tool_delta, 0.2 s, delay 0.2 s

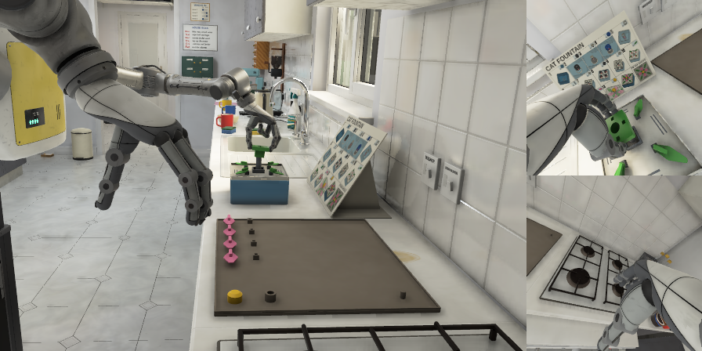R -126 177 528, 0 100 0, 97 0 -25, 104, tips 9 -10 133, 25 112 135, 6 113 135, -11 113 131. L 2 304 1545, -8 99 -9, -99 -9 -9, 50, tips 13 -16 134, 26 -83 135, 7 -83 135, -11 -47 61. Base. Camera 479, 1 25 97, 100 -3 0

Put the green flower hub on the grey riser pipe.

R500500500t500500500i500500500m500500500 L506506504501499500486t501477496i499511498m500511497r500501500 B500500500
